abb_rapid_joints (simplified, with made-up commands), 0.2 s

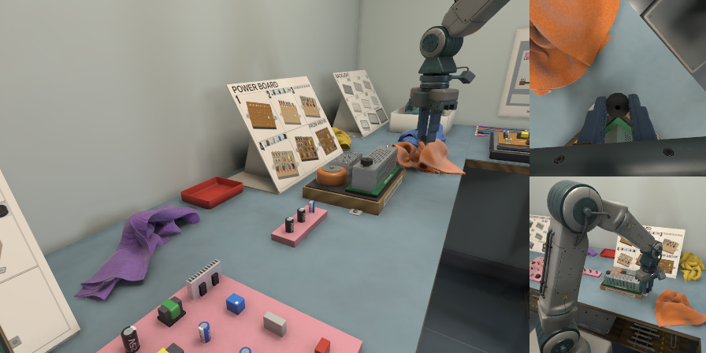R joints 36 15 7 118 -2 47 -78, 418 -209 917, 0 0 -100, -76 65 0, 23. Torso joints 442. Base. Camera 309 660 1105, 56 -76 -35, -81 -58 -4
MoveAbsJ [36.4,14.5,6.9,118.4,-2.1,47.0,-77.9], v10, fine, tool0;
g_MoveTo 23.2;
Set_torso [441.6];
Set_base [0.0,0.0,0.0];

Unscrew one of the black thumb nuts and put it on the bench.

MoveAbsJ [32.6,16.5,2.0,120.1,-0.6,43.1,-53.8], v150, fine, tool0;
g_MoveTo 15.6;
